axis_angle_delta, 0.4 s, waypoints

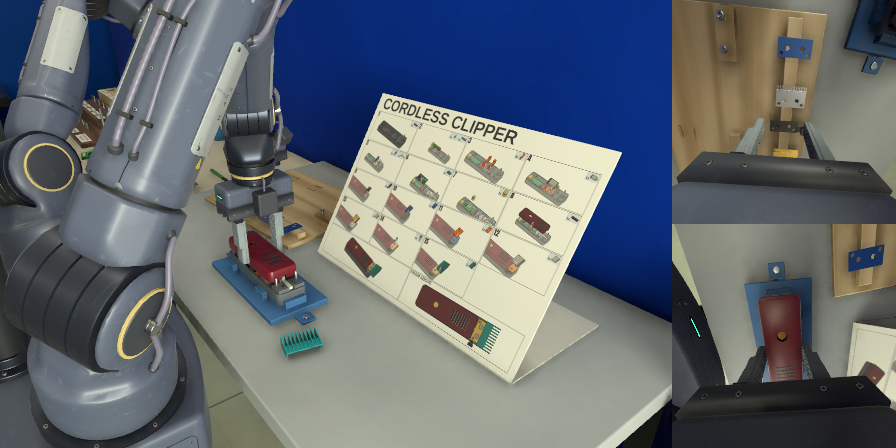R 336 28 58, 0 0 -100, 100 0 0, 49. L 448 241 48, 0 0 -100, -100 -10 0, 55. Base. Camera 17 -665 469, 50 74 -44, 82 -57 -3

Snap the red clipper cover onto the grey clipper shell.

right position: 0.0 0.0 -0.3; rotation: 0.89 -0.45 -0.10 0.1; gripper: 4.1
left position: 0.0 0.0 0.0
base: 0.0 0.0 0.0
